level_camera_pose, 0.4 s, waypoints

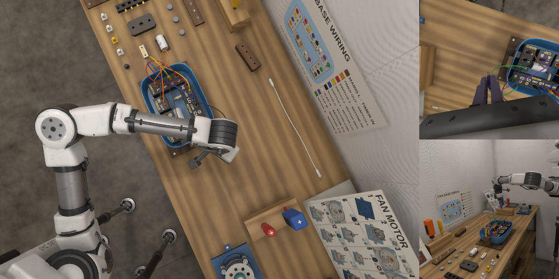R 18 906 49, -6 99 -11, -81 1 58, 8. Base. Camera 1943, 0 100 9, 100 0 0
R504726262494599489419501558008 B500500500

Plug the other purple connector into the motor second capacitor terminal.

R496722284523595520431501572000
